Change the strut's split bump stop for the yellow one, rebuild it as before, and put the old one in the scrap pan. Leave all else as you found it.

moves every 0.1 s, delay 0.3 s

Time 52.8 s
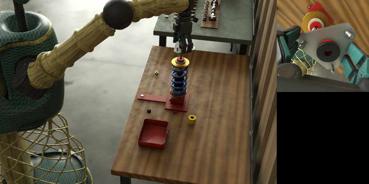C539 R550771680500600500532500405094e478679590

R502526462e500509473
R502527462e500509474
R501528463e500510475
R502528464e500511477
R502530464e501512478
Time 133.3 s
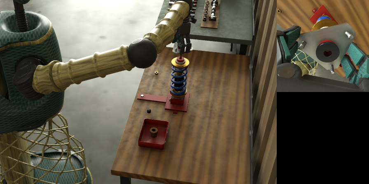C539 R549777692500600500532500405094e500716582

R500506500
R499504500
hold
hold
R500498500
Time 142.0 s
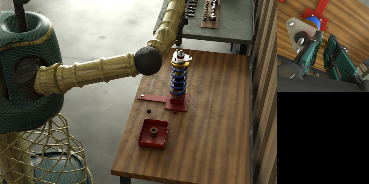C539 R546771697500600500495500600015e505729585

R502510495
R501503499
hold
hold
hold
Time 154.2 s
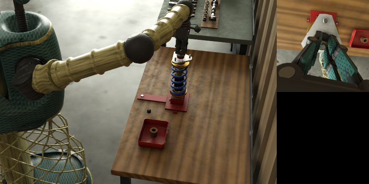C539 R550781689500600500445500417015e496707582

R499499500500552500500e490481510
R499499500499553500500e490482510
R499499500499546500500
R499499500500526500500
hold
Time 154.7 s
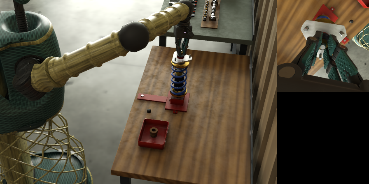C539 R550781689500600501400500502015e491697587

hold
R499499500499500500514
hold
R499499500500499500500
hold
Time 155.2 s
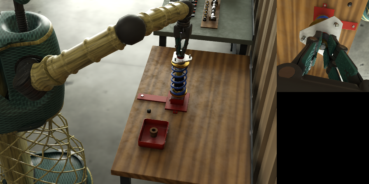C539 R549781689500600500406500535015e489694589

hold
hold
hold
hold
hold
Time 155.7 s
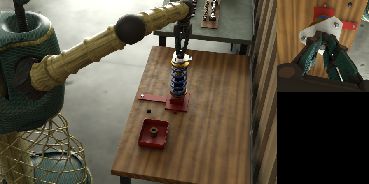C539 R549781689500600500406500535028e489694589

R500500500500484500500
R500500500500462500500e508514491
R500500500500449500500
R500501500500447500500e511520489
R499500501500447500500
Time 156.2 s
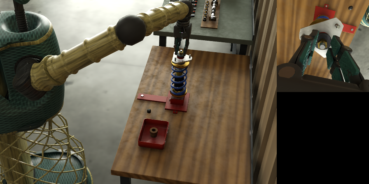C539 R549781689500600500400500508029e491697588

R500500501500447501500e510520492
R500500501500446501500e510521492
R500500500500447500500e508519493
R499500500500447500500
R499500500500446500500e507517495
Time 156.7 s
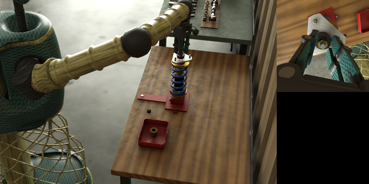C539 R549781689500600500441500419029e496707583

R500500501500447500500
R500501500500449500500e507516496
R499500500500450500500
R500500500500449500500e506516497
R500499501500449501500
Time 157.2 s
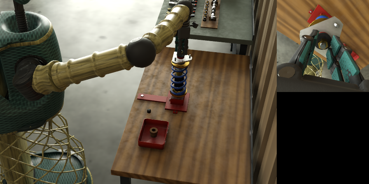C539 R549781689500600500537500407029e500716580

R500500501500450501500e505514499
R499500501500449500500
R499500500500449500500e504512498
R500500500500449500500e504514497
R500500500500449500500
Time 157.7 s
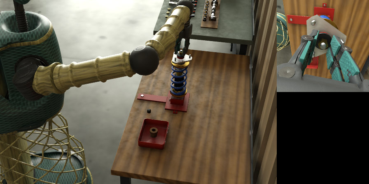C539 R549781689500600500598500479029e502723578

R500500500500449500500e503511499
R499499501500449500500
R500500500500449500500e504512500
R500500500500450500500
R500501500500451501500e503512499
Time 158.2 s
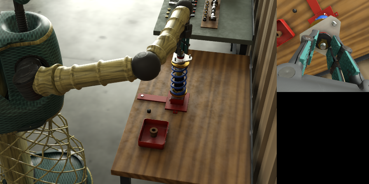C539 R549781689500600500572500569029e504729578

R499500500500456500500
R499500501500464500500e502507500
R500499501500476500500
R500500501500487500500
R500500500
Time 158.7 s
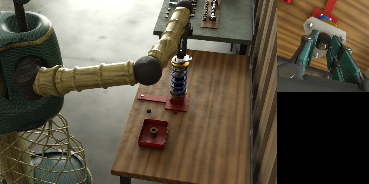C539 R549781689500600500501500600029e505734577

R500500500500499500500
R500499500
R499499500500500500471
hold
R500500500
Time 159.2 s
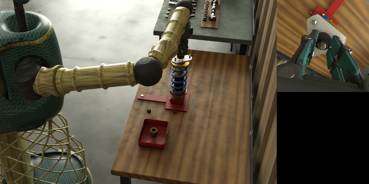C539 R549781689500600500483500599029e506735578

hold
R499500501500511500500
R499500501500532500500e499497500
R499500501500546500500
R499500500500550500500e498493500
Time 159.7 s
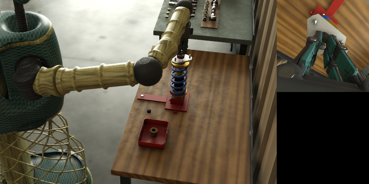C539 R550781689500600500490500599015e506734578

R499500500500550500500
R499500500500550500500e497491500
R499500500500550500500
R499500500500550500500e497490500
R499500500500550500500
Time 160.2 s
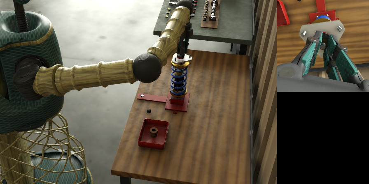C539 R550781689500600500573500568015e504730578

R499500500500550500500e497490501
R499500500499550500500
R499500500499550500500e496489501
R499500500500551500500
R499500500500551500500e496488503
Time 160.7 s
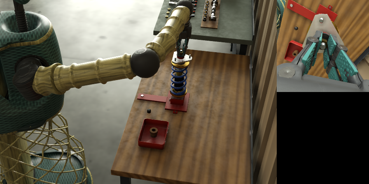C539 R550781689500600500598500480015e502723578

R499500500499552500500e496489503
R499500500499552500500
R499500500499553500500e495486504
R499500500499553500500
R499500500499552500500e494485505
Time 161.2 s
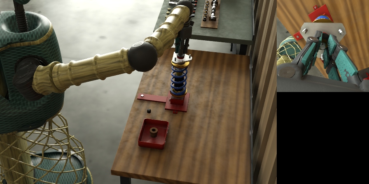C539 R550781689500600501537500407015e500716580

R499500500499552500500
R499500500500553500500e493483506
R499500500500553500500
R499500500499553500500e492483508
R499500500499552500500
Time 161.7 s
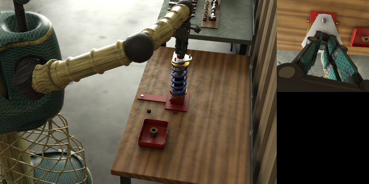C539 R550781689500600501441501419015e496708582

R499500500500552500500e491482509
R499500500500553500500e491482510
R499500500499550500500
R499500500499532500500
R499500500500512500500
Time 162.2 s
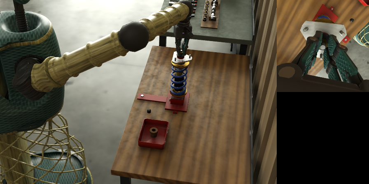C539 R550781689500600501400500506015e491698587

hold
hold
R499500500500499500514
hold
hold
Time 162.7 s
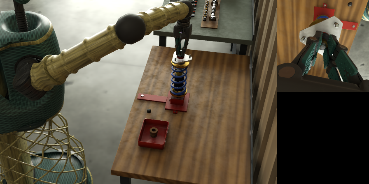C539 R549781689500600500406500535015e489693589

hold
R500499500500497500500
R500499500500480500500e505509496
R500500500500459500500
R500501500500448500500e511520490
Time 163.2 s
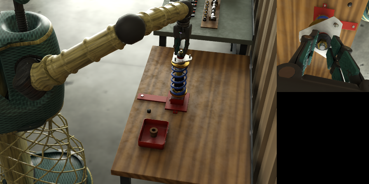C539 R549781689500600500406500533029e489694589

R500500501500447500500e512522490
R500500500500447500500e511520491
R500500500500447500500e510519493
R499500501500446500500
R499500500500446500500e508518494
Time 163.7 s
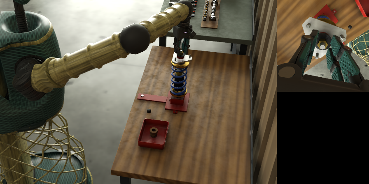C539 R549781689500600500416500446029e494704584

R500500500500447500500e509519494
R500501500500447500500e508518496
R500500501500448500500
R499500501500449500500e506515497
R499499500500449500500e506515496
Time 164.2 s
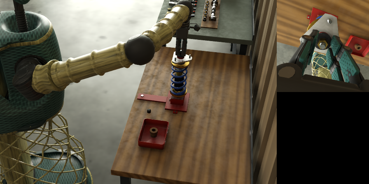C539 R549781689500600500503500400029e499713580

R500501499499449500500e506515498
R500500501500449500500
R499500502500449501500e505514499
R499500501500449500500
R500501500500449500500e504513498
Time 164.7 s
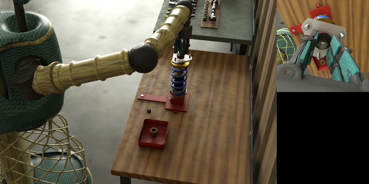C539 R549781689500600500584500446029e501721579

R500500500500449500500
R500500500500449500500e504512499
R499499500500450500500
R500500500500450500500e503512498
R500499500500449500500
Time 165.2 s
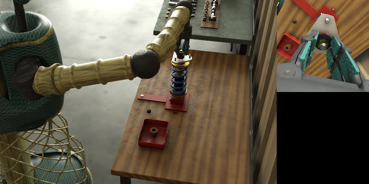C539 R549781689500600500592500540029e504727578

R500501500500449501500e503511500
R500499501500452500500e503511500
R500500500500458500500
R499500500500466500500e502506500
R499500501500478500500
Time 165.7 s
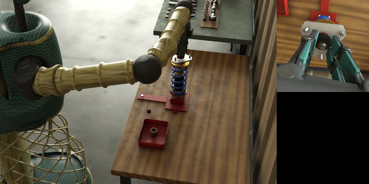C539 R549781689500600500520500598029e505733578

R500500501500489500500
R500500500500496500500
hold
hold
R500500501500500500471
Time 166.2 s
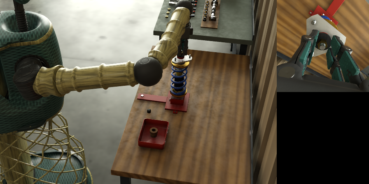C539 R549781689500600500483500599029e506735577

hold
hold
hold
R499499501500506500500
R499499500500525500500e499497500
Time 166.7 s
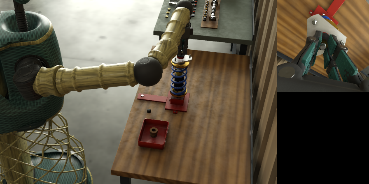C539 R550781689500600500483500599015e506735577

R499499500500543500500
R499499500500550500500e498491501
R499499500500550500500
R499499500500550500500e498491501
R499499501499550500500
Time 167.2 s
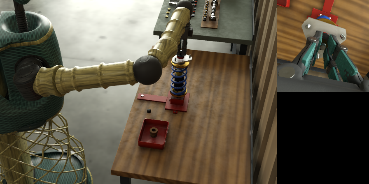C539 R550781689500600500537500593015e505732577

R499499501499550500500e497490502
R499499500499550500500
R499499500500550500500e497490501
R499499500500550500500
R499499500499550500500e496488502
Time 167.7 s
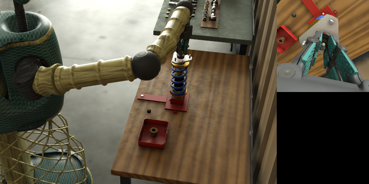C539 R550781689500600500597500523015e503726578

R499499500499550500500e497490502
R499499500499550500500
R499499500499552500500e495486503
R499499500499553500500
R499499500499552500500e495487504
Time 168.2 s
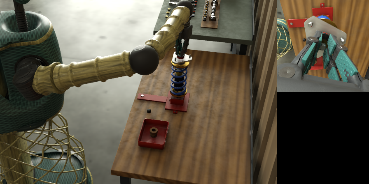C539 R550781689500600500575500434015e501720579

R499499500499552500500
R499499500499552500500e494485505
R499499500499553500500
R499499500499553500500e493483506
R499499500499552500500e493485506
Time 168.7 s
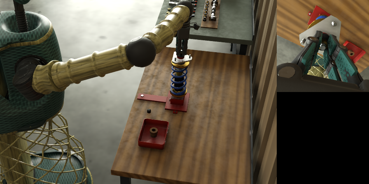C539 R550781689500600500484500401015e498712581

R499499500499552500500
R499499500499553500500e491481509
R499499500499553500500e492483509
R499499500499552500500
R499499500499552500500e489479513
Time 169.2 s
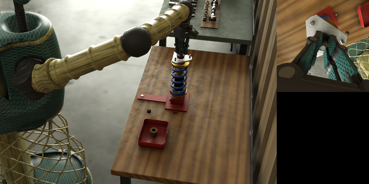C539 R550782689500600500408500461015e494703585

R499499500499539500500
R499499500499517500500
hold
R499499500500500500500
hold
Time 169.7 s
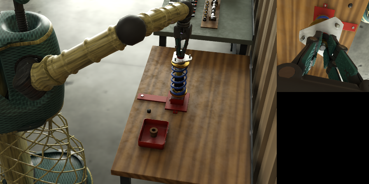C539 R550782689500600500406500534015e489694589

R499499500500500500514
hold
hold
R500499500500499500500
hold
R500500500500485500500
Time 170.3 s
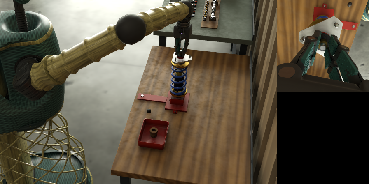C539 R549782689500600500406500535029e489694589

R500500500500464500500e507513492
R500500500500451500500e510519489
R500501500500447500500e511521489
R499500501500446500500
R499500501500447500500e509518492
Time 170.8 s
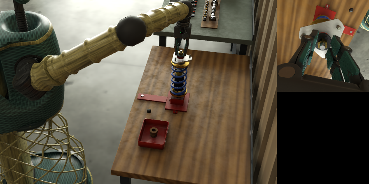C539 R549781689500600500400500500029e492699586

R499500501500447500500e510520492
R501501500500447501500e509520493
R501500500500447501500e508518494
R499500501500447500500
R499500501500447500500e506516495
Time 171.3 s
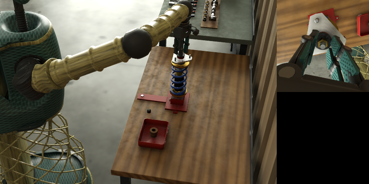C539 R549781689500600500448500414029e497709582

R499500500500448500500
R500501500500449500500e505515495
R500500500500449500500
R499500501500449501500e505515497
R500499501500449500500
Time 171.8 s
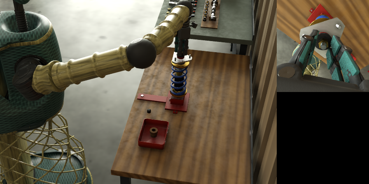C539 R549781689500600500545500411029e500717579

R500501500500450500500e505514498
R499499500500450500500
R499500500500449500500e504513498
R500499501500449500500
R500501500500449501500e504512500
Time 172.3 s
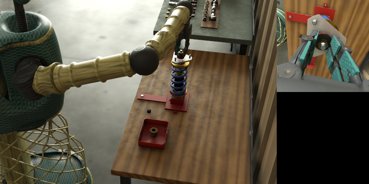C539 R549781689500600500599500486029e503724578

R500500500500449500500e504513499
R500500500500449500500
R499500500500449500500e503510500
R499499501500450500500
R500500500500456500500e503509501
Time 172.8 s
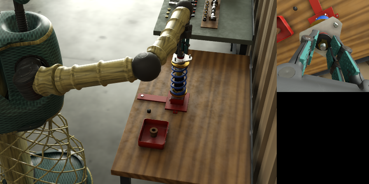C539 R549781689500600500567500574029e504730578

R500500500500464501500
R500501500500475501500
R500500501500486500500
R499499501500494500500e501504500
R500499500500498500500
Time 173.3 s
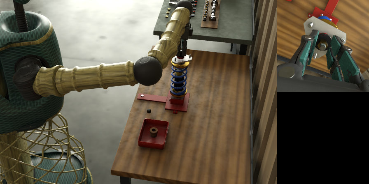C539 R549781689500600500492500600029e506734578

hold
R500500500500500500471
hold
hold
hold
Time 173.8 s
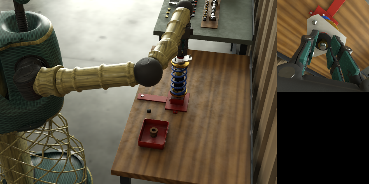C539 R550781689500600500483500599029e506735578

R499500500500503500500
R499500500500519500500
R499500500500538500500e498493499
R499500500500548499500e498493500
R499500500500550499500
